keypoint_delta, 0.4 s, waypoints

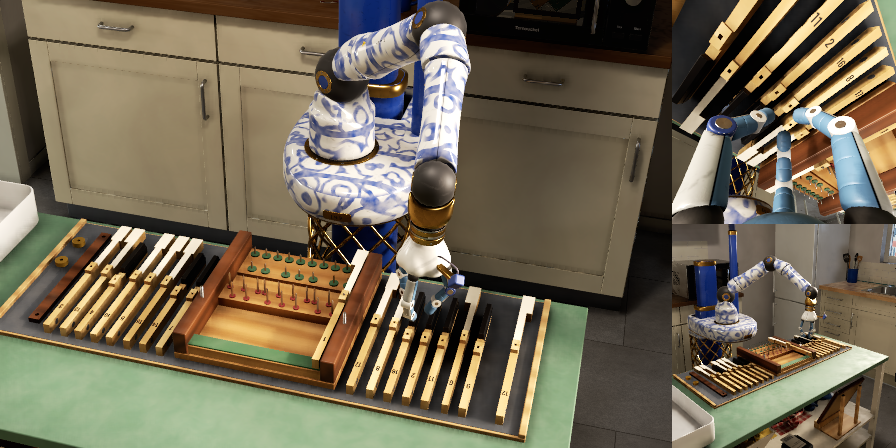R 148 1099 1407, -5 100 1, -100 -5 -3, 25, tips 0 -21 146, 18 10 147, -18 10 147. Base. Camera 1197, 0 55 83, 100 -1 0

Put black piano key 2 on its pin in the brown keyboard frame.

R510531494504499484507500512t500500500i500500499m500500499 B500500500
